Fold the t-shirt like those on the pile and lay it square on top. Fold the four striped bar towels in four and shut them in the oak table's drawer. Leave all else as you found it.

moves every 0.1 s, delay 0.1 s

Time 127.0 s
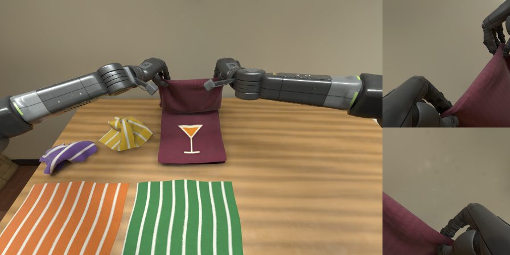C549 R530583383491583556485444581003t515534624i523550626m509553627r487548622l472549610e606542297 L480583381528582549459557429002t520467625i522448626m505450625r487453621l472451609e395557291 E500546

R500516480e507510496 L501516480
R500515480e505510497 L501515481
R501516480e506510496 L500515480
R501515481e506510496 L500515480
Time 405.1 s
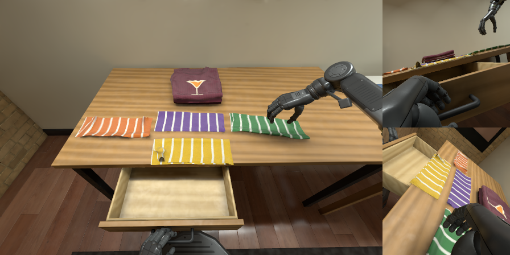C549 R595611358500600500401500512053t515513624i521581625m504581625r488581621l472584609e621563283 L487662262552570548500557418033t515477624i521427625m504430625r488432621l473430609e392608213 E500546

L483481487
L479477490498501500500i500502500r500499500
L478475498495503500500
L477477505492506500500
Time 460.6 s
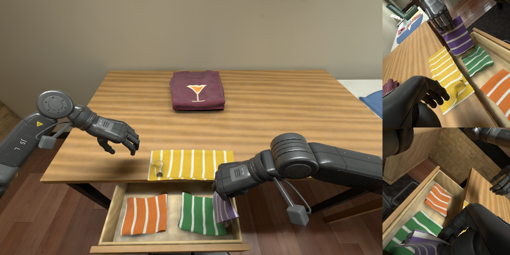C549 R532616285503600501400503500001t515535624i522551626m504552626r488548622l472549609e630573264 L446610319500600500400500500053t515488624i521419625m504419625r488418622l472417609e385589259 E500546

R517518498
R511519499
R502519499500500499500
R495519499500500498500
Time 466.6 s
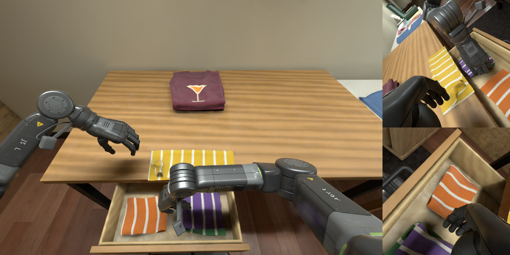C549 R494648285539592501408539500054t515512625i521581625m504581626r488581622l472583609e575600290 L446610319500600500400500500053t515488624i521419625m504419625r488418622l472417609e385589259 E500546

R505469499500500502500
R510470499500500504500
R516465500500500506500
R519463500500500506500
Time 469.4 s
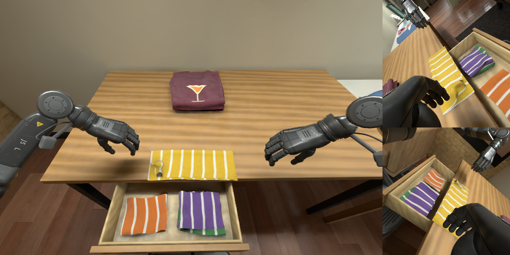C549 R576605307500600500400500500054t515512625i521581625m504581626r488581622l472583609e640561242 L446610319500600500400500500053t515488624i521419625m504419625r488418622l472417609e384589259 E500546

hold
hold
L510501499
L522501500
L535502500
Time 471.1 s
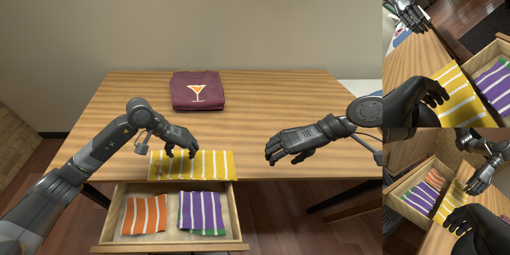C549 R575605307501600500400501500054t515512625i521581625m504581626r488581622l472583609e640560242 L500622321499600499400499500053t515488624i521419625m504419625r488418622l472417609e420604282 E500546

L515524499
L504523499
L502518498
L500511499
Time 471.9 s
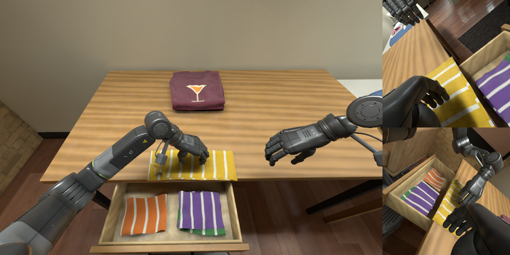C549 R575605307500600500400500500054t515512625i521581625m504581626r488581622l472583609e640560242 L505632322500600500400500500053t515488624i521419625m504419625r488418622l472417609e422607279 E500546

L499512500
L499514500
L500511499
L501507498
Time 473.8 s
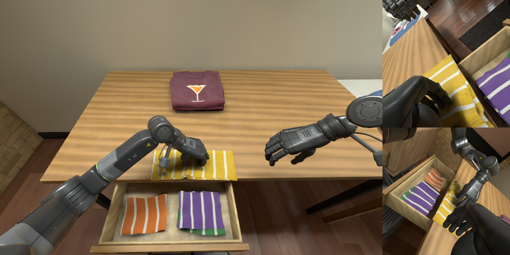C549 R575606307500600500400500500054t515512625i521581625m504581626r488581622l472583609e640560242 L508637322501600501400501500037t515482624i521430625m504431625r488434622l472432609e424609278 E500546

L503504499t500495500i500505500m500504500r500506500l500505500
L503504498t500494500i500506500m500504500r500506500l500505500
L503504498t500494500i500506500m500504501r500506500l500505500
L503503498t501494500i500506500m500504501r500506500l500505500
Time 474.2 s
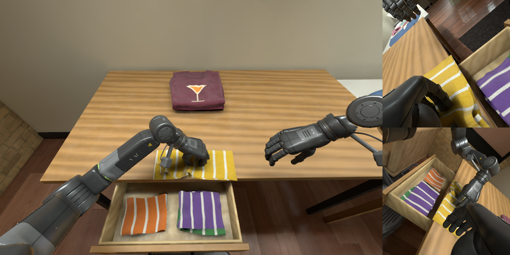C549 R575606307500600500400500500054t515512625i521581625m504581626r488581622l472583609e640560242 L509637322501600501400501500027t514477624i521435626m504435625r488442622l472438609e425609278 E500546

L503503499t501494500i500506500m500505500r500506500l500505500
L503503499t500494500i500507500m500506500r500506499l500505500
L503503498t500493500i500507500m500506500r500506499l500505500
L502503498t500493500i500508499m500505500r500505500l500505500
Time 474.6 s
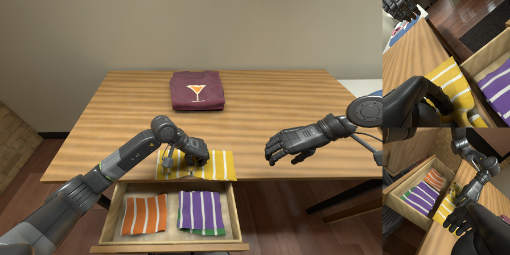C549 R575605307500600500400500500054t515512625i521581625m504581626r488581622l472583609e640560242 L510637322501600501400501500016t515472625i521441626m504441626r488449622l472444609e426609279 E500546

L501502498t500493500i500508499m500506500l500506500
Lt500492500i500508499m500506500
L500502499t500491499i500507499m500506500
L500502499t501495499i500507498m500507499
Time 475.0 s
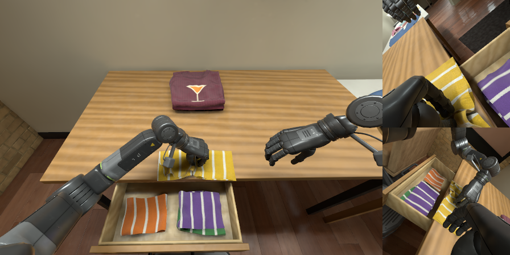C549 R575605307500600500400500500054t515512625i521581625m504581626r488581622l472583609e640560242 L510637322501600501400501500007t514469626i521447626m504447626r488453622l472450609e426609279 E500546

Lt501487497i499507498m500504498
Lt503475492i498511496m501507496
Lt504463485i498515493m501509495
Lt505462483i498517492m501511494
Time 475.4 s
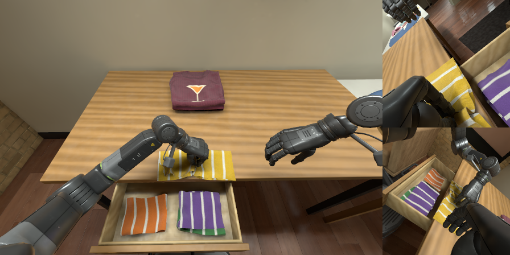C549 R575605307500600500400500500054t515512625i521581625m504581626r488581622l472583609e640560242 L510637322501600501400501500002t514466626i520451625m504449626r487453622l472451609e426609279 E500546

hold
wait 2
L500497498i497518491
L500492498
L500485499
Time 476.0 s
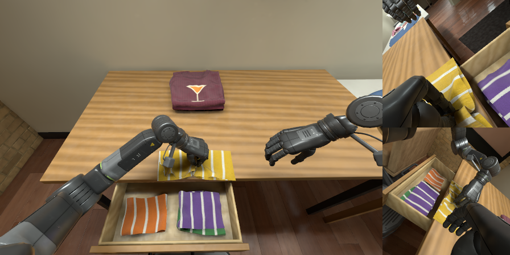C549 R575605307500600500400500500054t515512625i521581625m504581626r488581622l472583609e640560242 L510636322501600501400501500000t515464625i522450625m504448626r487452622l472451609e426609279 E500546

L500480499
L500476499
L500477498
L500477499
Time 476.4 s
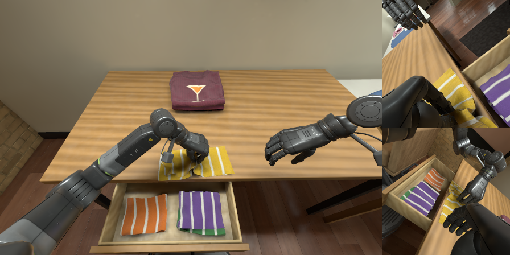C549 R575605307500600500400500500054t515512625i521581625m504581626r488581622l472583609e640560242 L510628322501600501400501500000t515464625i521450626m504449626r487452622l472451609e426606282 E500546

L500478499
L500479499
L500482498
L501486498
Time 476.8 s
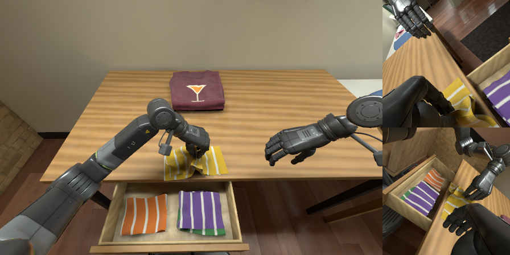C549 R575605307500600500400500500054t515512625i521581625m504581626r488581622l472583609e640560242 L510619322501600501400501500000t515464625i521450626m504449626r487452622l472451609e426603286 E500546

L501491499
L501496499
hold
L500500499
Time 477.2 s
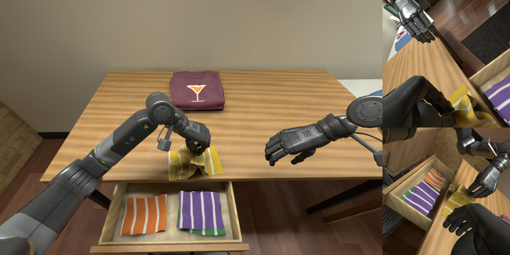C549 R575605307500600500400500500054t515512625i521581625m504581626r488581622l472583609e640560242 L510615322501600501400501500000t515464625i521450626m504449626r487452622l472451609e427601287 E500546

hold
hold
L500496498
L500491498
L500484499
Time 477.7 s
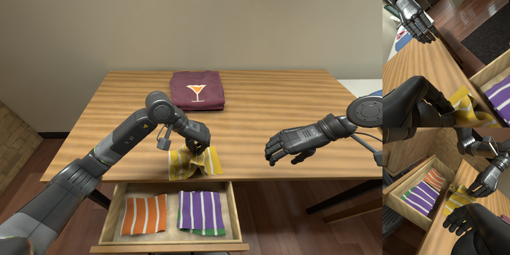C549 R575605307500600500400500500054t515512625i521581625m504581626r488581622l472583609e640560242 L510614322501600501400501500000t515464625i521450626m504449626r487452622l472451609e427601287 E500546

L501481499
L501479499
L500478498
L500479498
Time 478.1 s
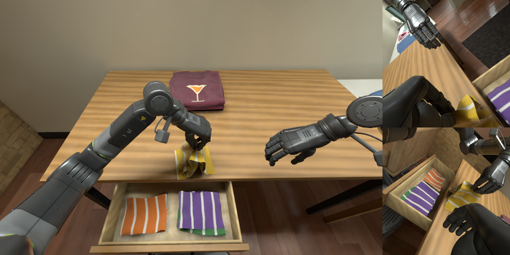C549 R575605307500600500400500500054t515512625i521581625m504581626r488581622l472583609e640560242 L510605322501600500400501500000t515464625i521450626m504449626r487452622l472451609e428597291 E500546

L500478499
L500479499
L500479498
L500481498
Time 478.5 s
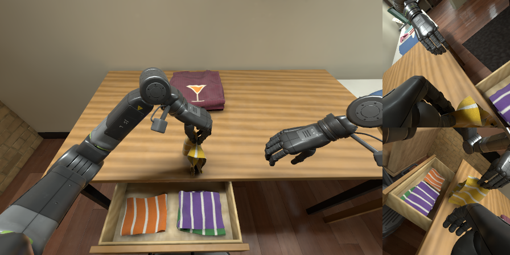C549 R575605307500600500400500500054t515512625i521581625m504581626r488581622l472583609e640560242 L509597322500600501400500500000t515464625i521450626m504449626r487452622l472451609e429592294 E500546

L501483498
L500487499
L500491499
hold
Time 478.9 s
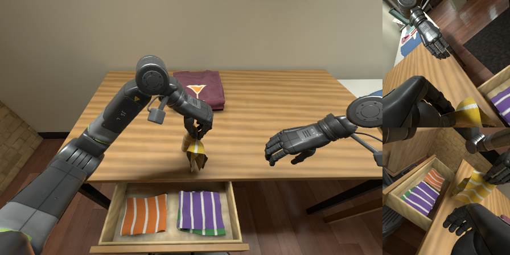C549 R575606307500600500400500500054t515512625i521581625m504581626r488581622l472583609e640560242 L509591322501600501400501500000t515464625i521450626m504449626r487452622l472451609e430589296 E500546

hold
hold
hold
L501500498
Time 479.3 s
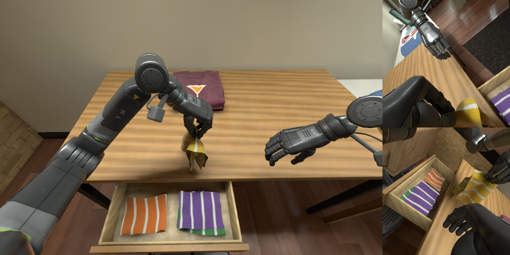C549 R575605307500600500400500500054t515512625i521581625m504581626r488581622l472583609e640560242 L509590322501600501400501500000t515464625i521450626m504449626r487452622l472451609e430589296 E500546

hold
hold
hold
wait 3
L495501493
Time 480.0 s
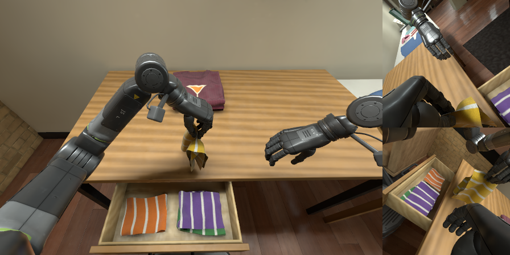C549 R575605307500600500400500500054t515512625i521581625m504581626r488581622l472583609e640560242 L509590322501600501400501500000t515464625i521450626m504449626r487452622l472451609e430589296 E500546

L489501487
L482501481500500501500
L478501477
L475501476
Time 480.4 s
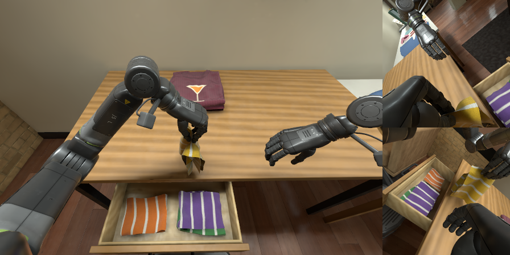C549 R575606307500600500400500500054t515512625i521581625m504581626r488581622l472583609e640560242 L503591316500600501400500500000t515464625i521450626m504449626r487452622l472451609e424591293 E500546

L474501476
L474502477500500501500
L474502478e481505486
L474502479
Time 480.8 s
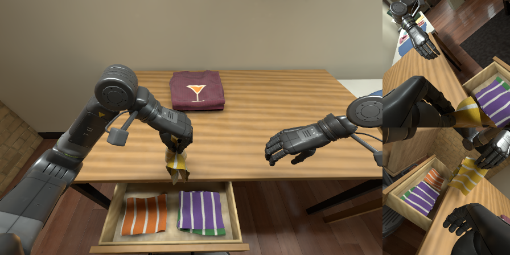C549 R575606307500600500400500500054t515512625i521581625m504581626r488581622l472583609e640560242 L492591307499600501400499500000t515464625i521450626m504449626r487452622l472451609e414593287 E500546

L473502480
L473503481
L473503483
L473503484500500501500
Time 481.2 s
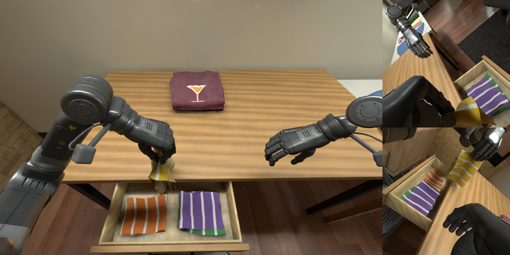C549 R575606307500600500400500500054t515512625i521581625m504581626r488581622l472583609e640560242 L481592300499600501400499500000t515464625i521450626m504449626r487452622l472451609e404595279 E500546

L472504484e471493479
L471505485e466487475
L470507485499500501500e468487472
L470508486
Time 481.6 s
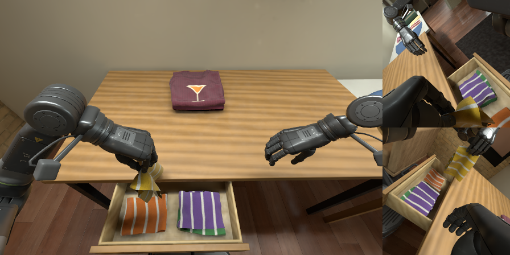C549 R575605307500600500400500500054t515512625i521581625m504581626r488581622l472583609e640560242 L469593294498600501400498500000t515464625i521450626m504449626r487452622l472451609e390591268 E500546

L471509486
L470509487
L470510489
L472510490500500501500
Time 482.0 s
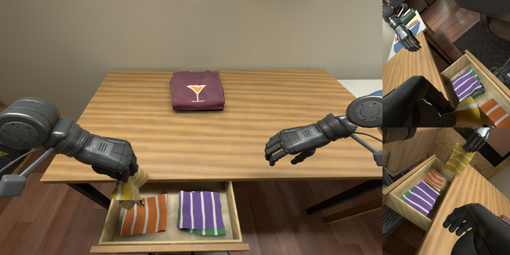C549 R575606307500600500400500500054t515512625i521581625m504581626r488581622l472583609e640560242 L457597290498600501400498500000t515464625i521450626m504449626r487452622l472451609e380586252 E500546

L475509491
L481507493
L486506495
L493504496
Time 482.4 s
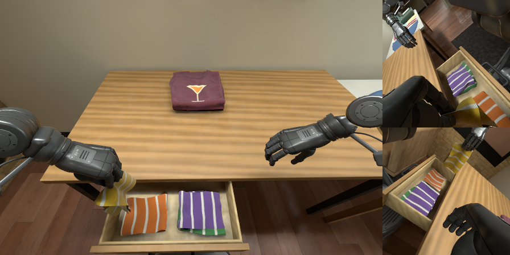C549 R575606307500600500400500500054t515512625i521581625m504581626r488581622l472583609e640560243 L449600288498600501400498500000t515464625i521450626m504449626r487452622l472451609e374581240 E500546

hold
L500501498
hold
hold
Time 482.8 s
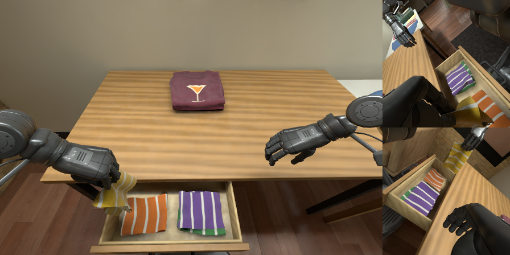C549 R575606307500600500400500500054t515512625i521581625m504581626r488581622l472583609e640560243 L448600287497600500400497500000t515464625i521450626m504449626r487452622l472451609e374581239 E500546

hold
hold
hold
hold
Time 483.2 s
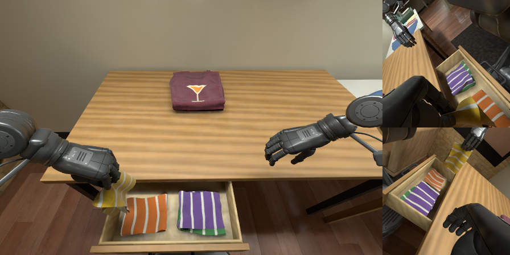C549 R575606307500600500400500500054t515512625i521581625m504581626r488581622l472583609e640560243 L448600287497600500400497500000t515464625i521450626m504449626r487452622l472451609e374581240 E500546

hold
hold
hold
hold
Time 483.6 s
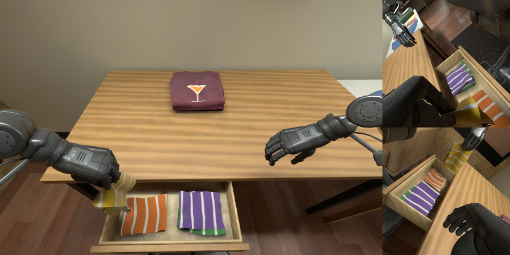C549 R575606307500600500400500500054t515512625i521581625m504581626r488581622l472583609e640560243 L448600287497600500400497500000t515464625i521450626m504449626r487452622l472451609e374581240 E500546

hold
hold
hold
hold
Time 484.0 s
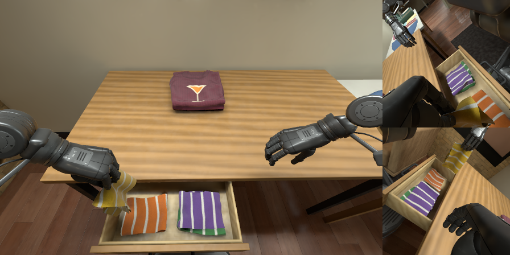C549 R575606307500600500400500500054t515512625i521581625m504581626r488581622l472583609e640560243 L448600287497600500400497500000t515464625i521450626m504449626r487452622l472451609e374581240 E500546

hold
hold
hold
hold
L503504495
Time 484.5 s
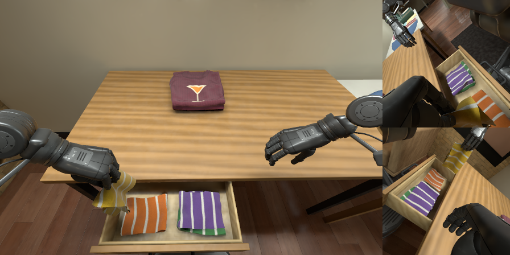C549 R575606307501600500400501500054t515512625i521581625m504581626r488581622l472583609e640560243 L448600287497600500400497500000t515464625i521450626m504449626r487452622l472451609e374581239 E500546

L507508493
L510513490
L510517490
L507520492
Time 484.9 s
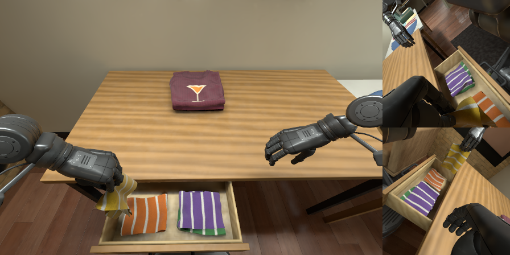C549 R575606307500600500400500500054t515512625i521581625m504581626r488581622l472583609e640560243 L451603285497600500400497500000t515464625i521450626m504449626r487452622l472451609e374583238 E500546

L503522495e506514498
L499524497e506513495
L497524498
L495522498
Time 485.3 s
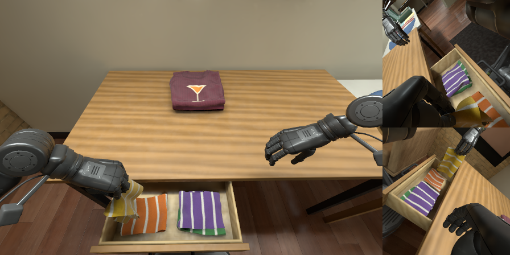C549 R575606307500600500400500500054t515512625i521581625m504581626r488581622l472583609e640560243 L452612284497600500400497500000t515464625i521450626m504449626r487452622l472451609e375586234 E500546

L494519498
L491516499
L488514499
L483513498
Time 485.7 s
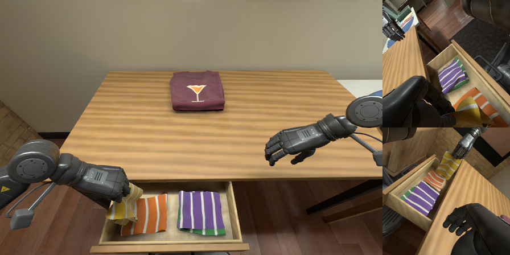C549 R575606307500600500400500500054t515512625i521581625m504581626r488581622l472583609e640560243 L449619284498600500400498500000t515464625i521450626m504449626r487452622l472451609e375585229 E500546

L479511498
L478509498
L479507498
L483504498
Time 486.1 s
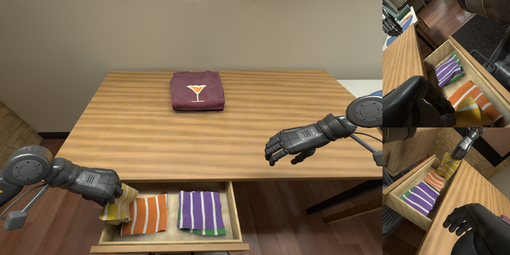C549 R575606307500600500400500500054t515512625i521581625m504581626r488581622l472583609e640560243 L441623285498600500400498500000t515464625i521450626m504449626r487452622l472451609e373581223 E500546

L487502497
L493501497
hold
hold
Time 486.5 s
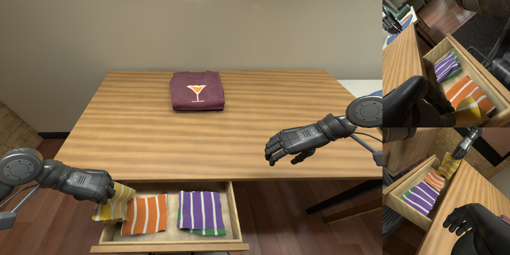C549 R576606307500600500400500500054t515512625i521581625m504581626r488581622l472583609e640560243 L437624285498600501400498500000t515464625i521450626m504449626r487452622l472451609e373581221 E500546

hold
hold
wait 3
L500497497500500501500
L500494497500500503500e499499513
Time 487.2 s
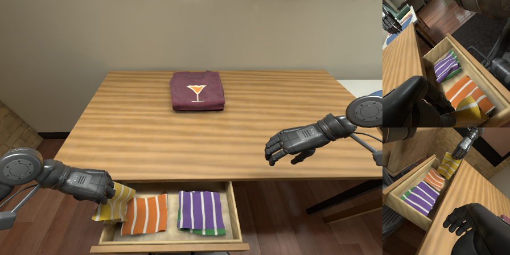C549 R575606307500600500400500500054t515512625i521581625m504581626r488581622l472583609e640560243 L437624285497600500400497500000t515464625i521450626m504449626r487452622l472451609e373581221 E500546

L499492497500500504500
L499493497500500503500
L499493497500500503500
L499493497500500503500
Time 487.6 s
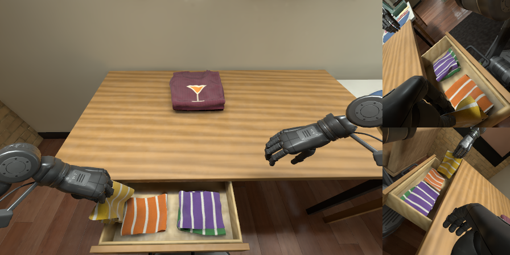C549 R575606307500600500400500500054t515512625i521581625m504581626r488581622l472583609e640560243 L437621285492600500400492500000t515464625i521450626m504449626r487452622l472451609e372579223 E500546

L499495497
hold
hold
hold
